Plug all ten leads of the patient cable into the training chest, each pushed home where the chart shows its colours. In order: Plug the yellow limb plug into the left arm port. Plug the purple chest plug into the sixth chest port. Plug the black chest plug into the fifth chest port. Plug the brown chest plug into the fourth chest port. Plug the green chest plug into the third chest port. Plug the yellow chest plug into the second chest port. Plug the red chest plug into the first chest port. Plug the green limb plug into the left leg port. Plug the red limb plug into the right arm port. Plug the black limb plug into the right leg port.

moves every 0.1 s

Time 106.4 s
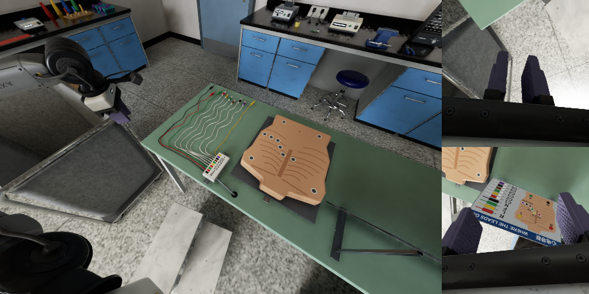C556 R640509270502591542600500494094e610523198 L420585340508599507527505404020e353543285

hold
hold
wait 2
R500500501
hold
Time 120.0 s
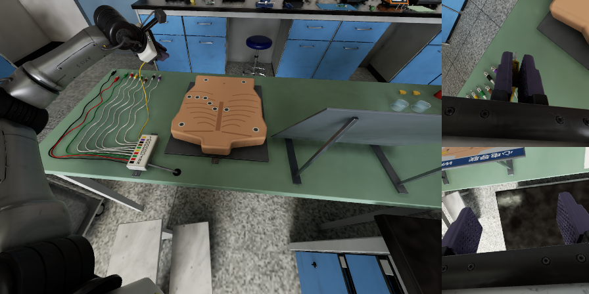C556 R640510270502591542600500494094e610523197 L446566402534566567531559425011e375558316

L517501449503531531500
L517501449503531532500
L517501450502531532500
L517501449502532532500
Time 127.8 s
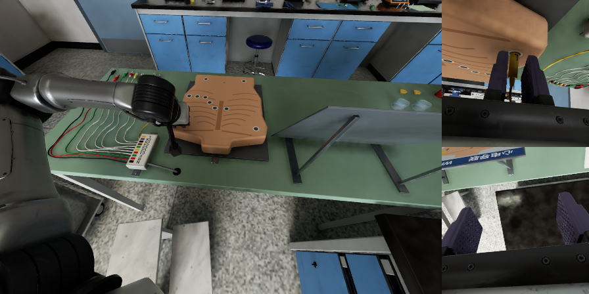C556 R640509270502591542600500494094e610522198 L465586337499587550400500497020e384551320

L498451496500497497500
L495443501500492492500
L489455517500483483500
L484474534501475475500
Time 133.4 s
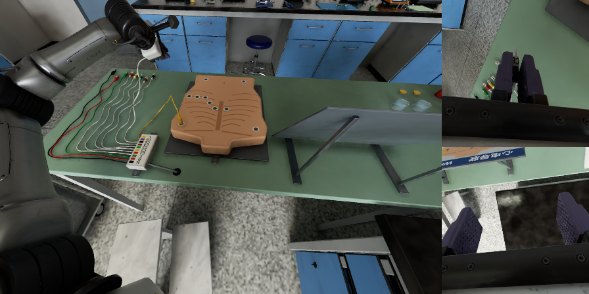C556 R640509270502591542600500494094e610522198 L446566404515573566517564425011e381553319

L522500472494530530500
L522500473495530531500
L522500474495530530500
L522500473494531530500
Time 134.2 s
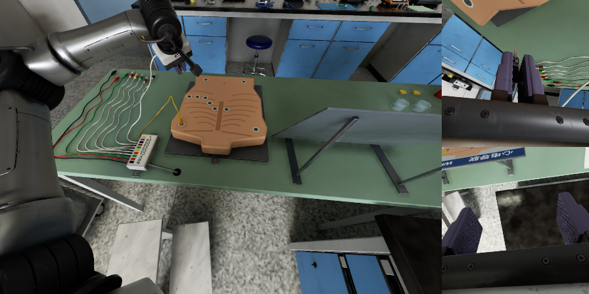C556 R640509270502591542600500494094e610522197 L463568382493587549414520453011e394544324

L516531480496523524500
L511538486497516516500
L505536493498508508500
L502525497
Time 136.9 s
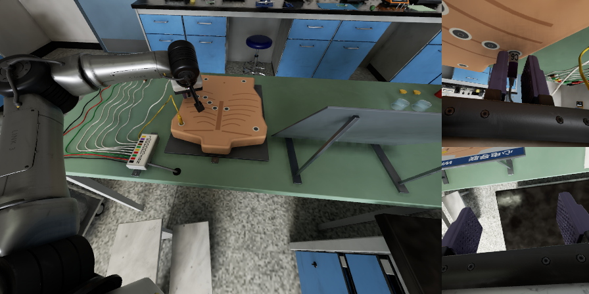C556 R640509270502591542600500494094e610522198 L467586376485586548404500471020e397548327

L500451495500496496500e499480494
L496444498501492492500e498479493
L487455510502483483500
L477475522502475475500
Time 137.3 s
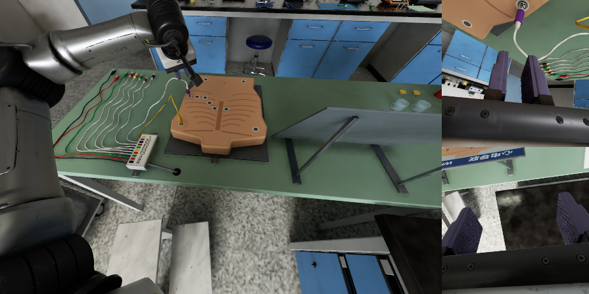C556 R640509270502591542600500494094e610522198 L464567378492588548412517455020e395542324

L472492531502471470500
L471498533503470469500
L471502533503470469500
L472502533503470470500
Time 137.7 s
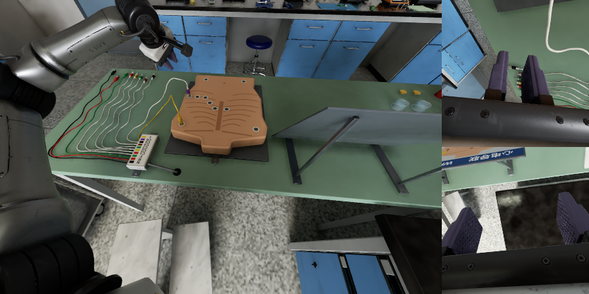C556 R640509270502591542600500494094e610522198 L452566391510585551453549427020e386548321

L472501534503470470500
L471501535503470470500
L470501535504470470500e486508492
L470501534504470470500e488508493
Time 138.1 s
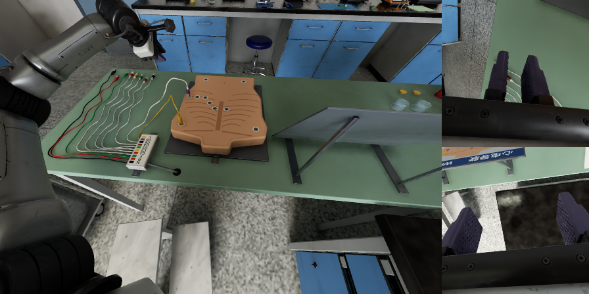C556 R640509270502591542600500494094e610522198 L440566405520577561511560421020e380553318

L470500534504470469500
L470501534503470470500
L470501534503470470500
L469503535503470470500
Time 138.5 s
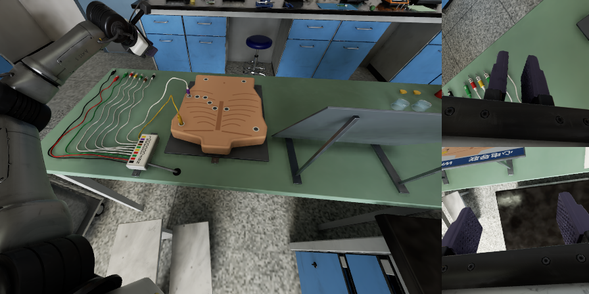C556 R640509270502591542600500494094e610522198 L428566419522564573566545440020e378557317

L469507534504470469500
L469514534504470470500
L470528532503472472500
L473540529503474475500
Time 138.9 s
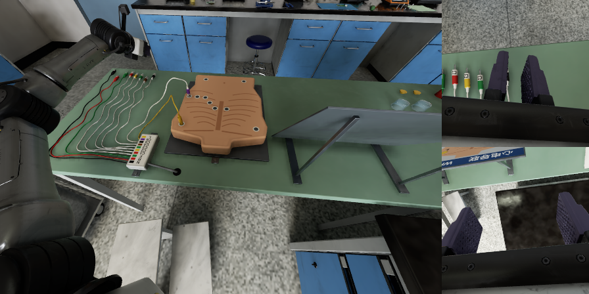C556 R640509270502591542600500494094e610522198 L415574433514553583596512476020e379560319

L481548519502482482500e504512504
L490549510501491491500
L496540503500497497500
L499528501
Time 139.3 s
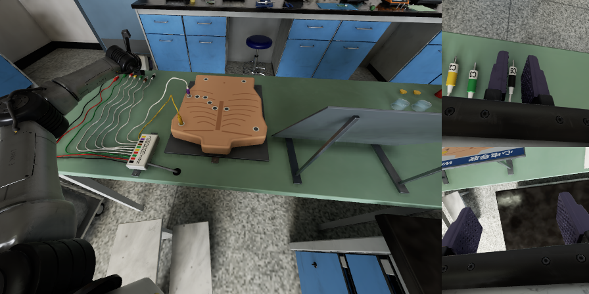C556 R640509270502591542600500494094e610522198 L411592437510551586599500488020e380565320

L500514500
hold
hold
hold
L503508500500499500500
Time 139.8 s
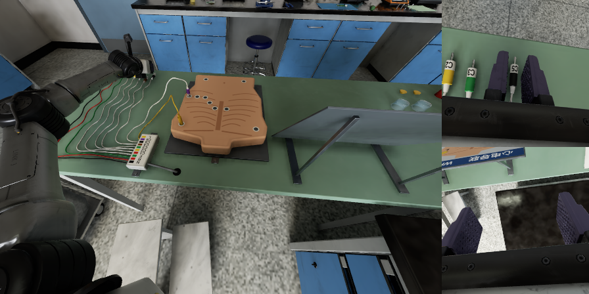C556 R640509270502591542600500494094e610522198 L411594437510551586599500489020e380566320

L505516500
L505520499500499500500
L502517499
L500512500
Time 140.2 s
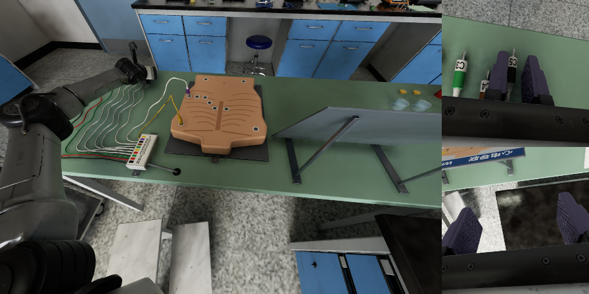C556 R640509270502591542600500494094e610522198 L412601437509551586599500490020e381568321

L499506500500500500480
L500503500
hold
hold
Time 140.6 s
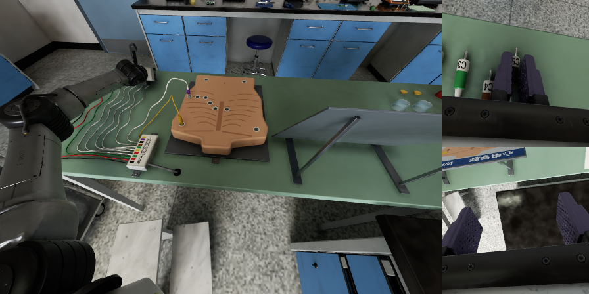C556 R640509270502591542600500494094e610522198 L412602437509550586599500490011e381569320

hold
hold
L502500499
L503487499
L504470497
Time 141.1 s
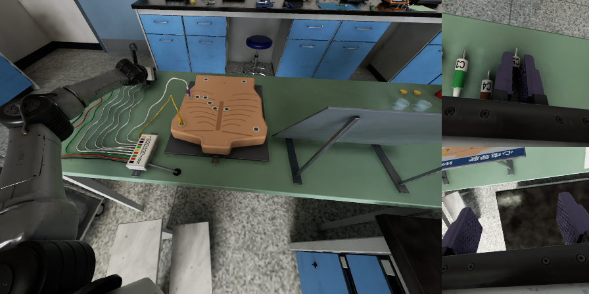C556 R640509270502591542600500494094e610522198 L412600437509551586599500490011e381568320

L507450494500502502500
L511439491499506506500e497479497
L521440483496513513500
L530447474493520521500
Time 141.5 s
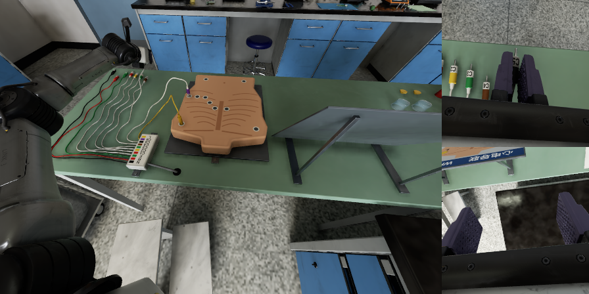C556 R640509270502591542600500494094e610522198 L417578432512553584598508481011e379561319

L537463468491525527500
L540476466491528529500
L540488465491530530500
L538495465490530531500
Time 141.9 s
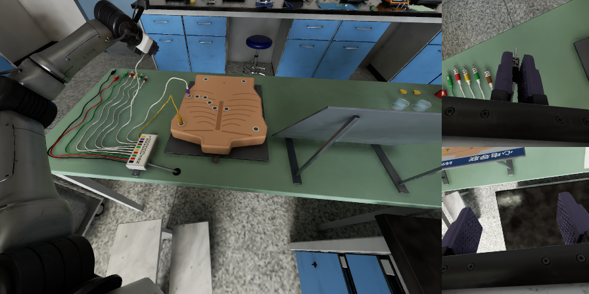C556 R640509270502591542600500494094e610522198 L433566419517568571574539445011e381555320

L537499465490530531500
L537501466490530531500e518484508
L537501466490530531500e521482508
L536501466490530531500e525480509
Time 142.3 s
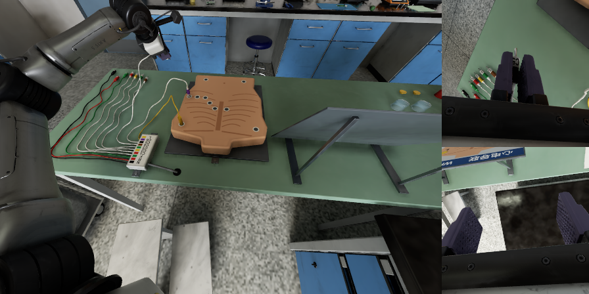C556 R640509270502591542600500494094e610522198 L448566404510583555523552417011e388549322

L535501466490529531500e527483509
L535500467490529531500e530483509
L535500467490529531500e533483509
L535501467490530531500e535482508
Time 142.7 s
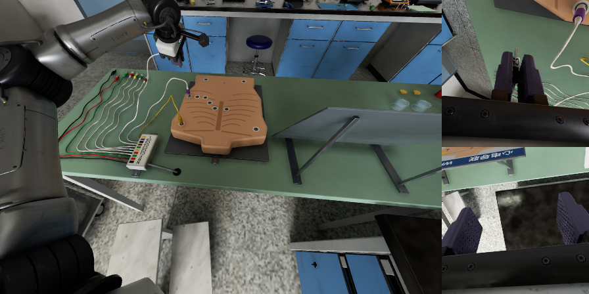C556 R640509270502591542600500494094e610522198 L462566391491590542466537414011e400542326

L535508467490530531500
L533517469491528529500
L525531476493521523500
L516540485495513514500
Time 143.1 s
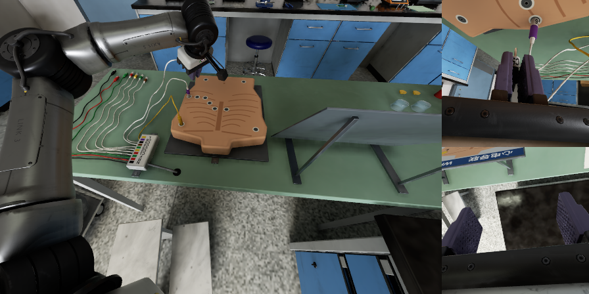C556 R640509270502591542600500494094e610523197 L474572378471587539427506432011e413538329

L507537493498506507500
L502526498
L500513500500501500500
hold
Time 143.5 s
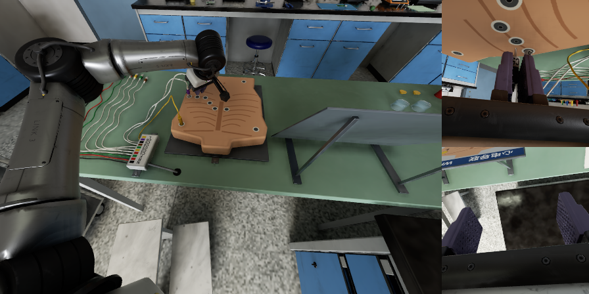C556 R640509270502591542600500494094e610523197 L476584376467586539423499437011e415543331

hold
hold
L500501501
L500503501
L500506501
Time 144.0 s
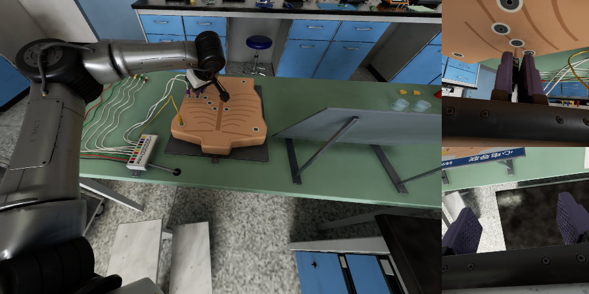C556 R640509270502591542600500494094e610523197 L476585377468586539422500437011e414543331

L500507500
L500509499
L500509499
L500511499
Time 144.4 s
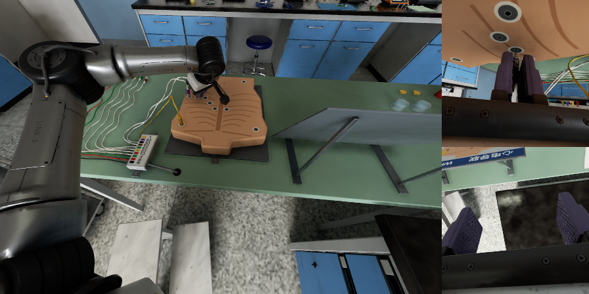C556 R640509270502591542600500494094e610523197 L476587377468586539423500437011e415544331

L500512499
L500512499
L500513499
L500511499
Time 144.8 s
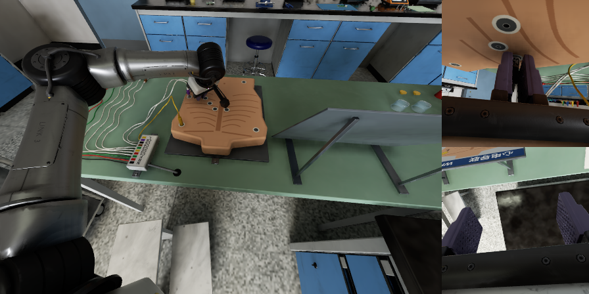C556 R640509270502591542600500494094e610523197 L476590376467586540423500437011e415545331

hold
hold
L500505499498500499510
L500502499498500499509
hold
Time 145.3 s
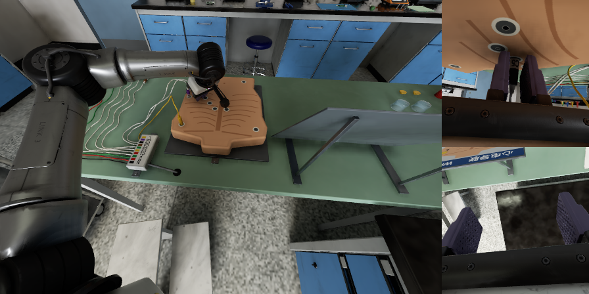C556 R640509270502591542600500494094e610523197 L476590376468586539423499437021e414545331

L500497499
L502482498e501489497
L503466497500499499500
L502449496502497496500
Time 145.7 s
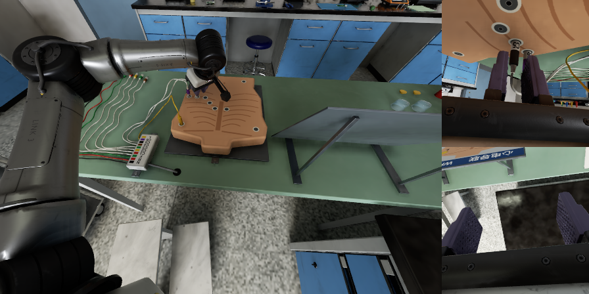C556 R640509270502591542600500494094e610522198 L477581375468587539423500436020e415542330

L496443499503492492500
L481455510505483483500
L467477523507475475500
L457494531509471470500
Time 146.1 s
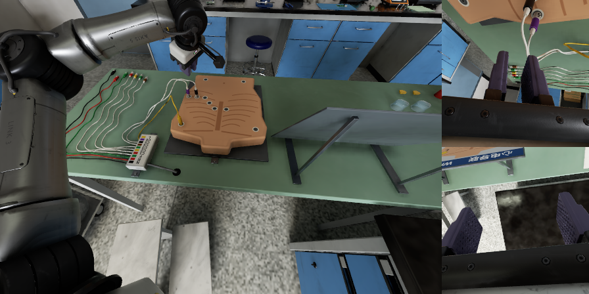C556 R640509270502591542600500494094e610522197 L468566381482590539446525419020e407538327

L456500533510470469500
L456502532510470469500e458519488
L457502533510470469500e461518486
L457502533510470469500
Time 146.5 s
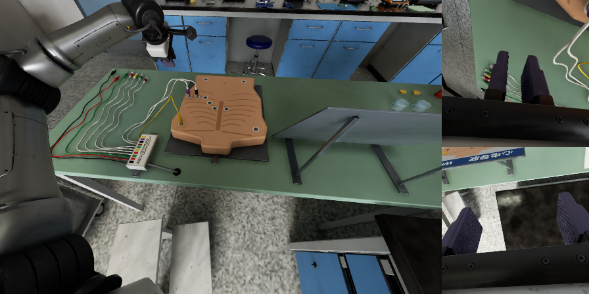C556 R640509270502591542600500494094e610522198 L450566395503587549501549413020e390546323

L456501534510470469500
L455501533510470470500
L455500533510470470500
L455501534510471469500
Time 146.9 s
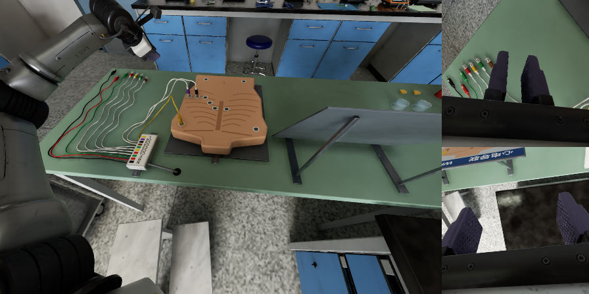C556 R640509270502591542600500494094e610522198 L432566408515575564557547432020e378554317

L455501534510471469500
L454505534510470469500
L454511533510470470500
L456526531509472472500e491511493
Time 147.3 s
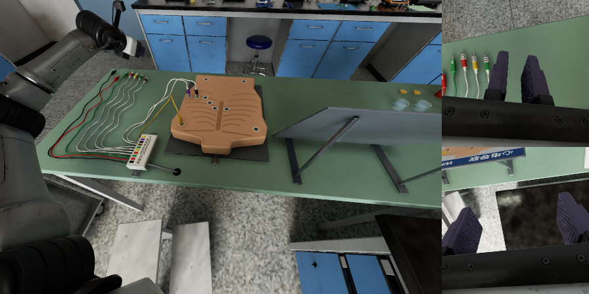C556 R640509270502591542600500494094e610522198 L413569422514558580593519470020e373560314

L461540527508476475500e494510496
L474549518506484483500
L486551509503491491500
L496542503
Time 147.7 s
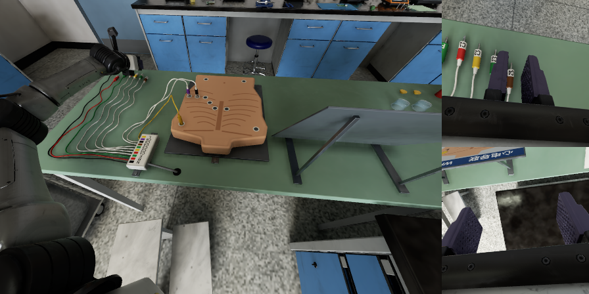C556 R640509270502591542600500494094e610522198 L403588429508551586600500491020e371565313

L499529501
L500515500
hold
hold
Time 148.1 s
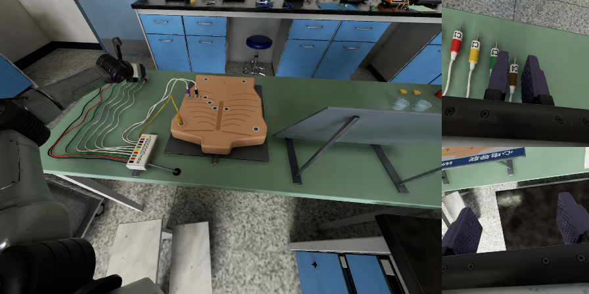C556 R640509270502591542600500494094e610522198 L403594429508550586600500491020e371566313

L501500500
hold
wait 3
L501500500
hold
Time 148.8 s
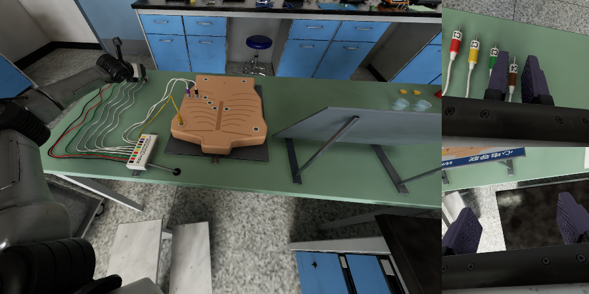C556 R640509270502591542600500494094e610522198 L403594429508551586600500491020e371566313

hold
hold
L500508500
L501516500
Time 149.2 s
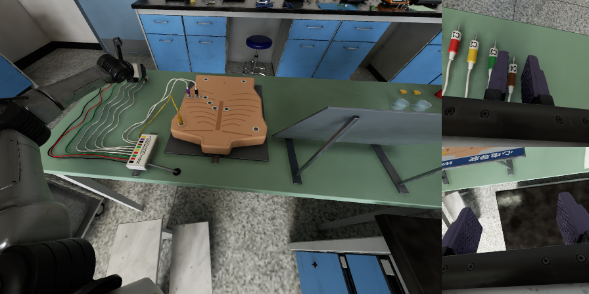C556 R640509270502591542600500494094e610522198 L403595429508551586600500491020e371566313

L502520500
L502517500500499500500
L501512500
L500507500500500500480
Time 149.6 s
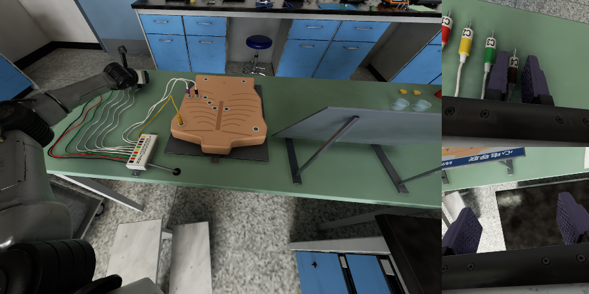C556 R640509270502591542600500494094e610522198 L404602429507551586600500491020e372568314

L499503500
hold
hold
hold
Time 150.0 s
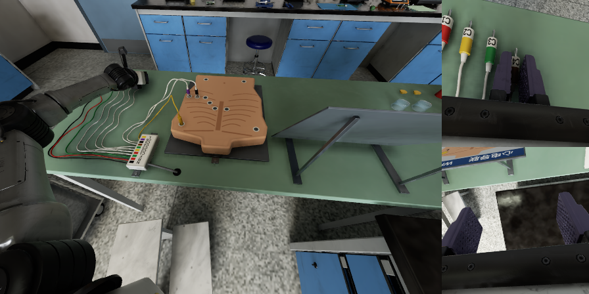C556 R640509270502591542600500494094e610522198 L404602429508550586600500491012e372568313

hold
L501500500
L502487499
L504469498
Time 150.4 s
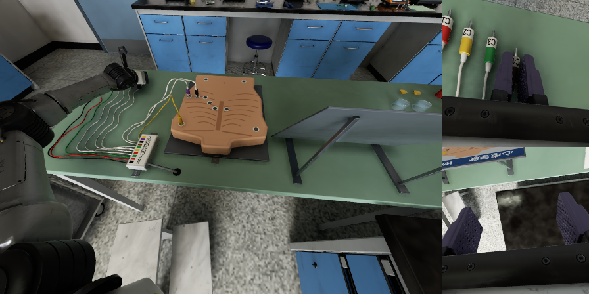C556 R640509270502591542600500494094e610522198 L404600429508550586600500491011e371568313

L508449495499502502500
L514439492498505506500
L525439485496512513500
L536448479494519519500e506481503
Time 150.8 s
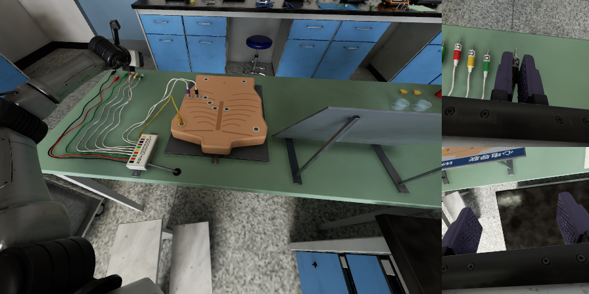C556 R640509270502591542600500494094e610522198 L410578425510554584598508483011e371563313

L545462473492525525500
L548476470491528529500
L549489468490530531500
L548496468490530531500
